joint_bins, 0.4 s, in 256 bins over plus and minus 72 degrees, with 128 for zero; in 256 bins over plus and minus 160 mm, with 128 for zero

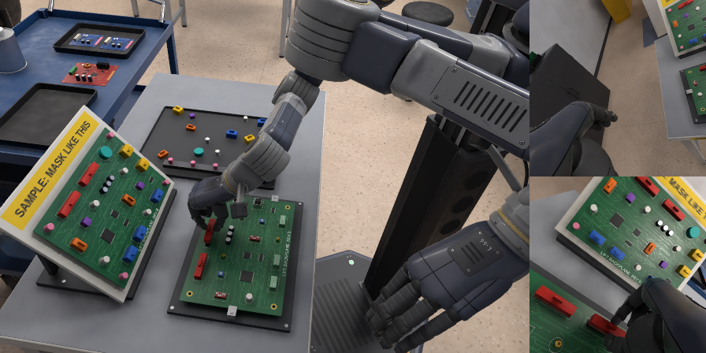R joints -6 32 -50 76 -12 -93 80, 503 -7 57, 0 -1 -100, 87 -49 0, 4, tips 15 32 125, 16 58 126, 7 44 72, -10 40 65, -22 40 58. L joints -10 104 84 127 -72 -102 -114, 328 382 307, 0 0 -100, -100 0 0, 96, tips 15 12 123, 21 -106 124, 4 -106 125, -13 -107 122, -28 -104 102. Torso joints 708. Base. Camera 596 540 751, -26 -66 -70, -94 33 4

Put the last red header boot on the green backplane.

129 126 127 127 126 132 130 2 128 128 128 128 128 128 128 128 128 128 128 128 128 128 128 128 128 128 128 128 128 128 255 128 128 128 128 128 128 128 128 128 128 128 128 128 128 128 128 128 128 128
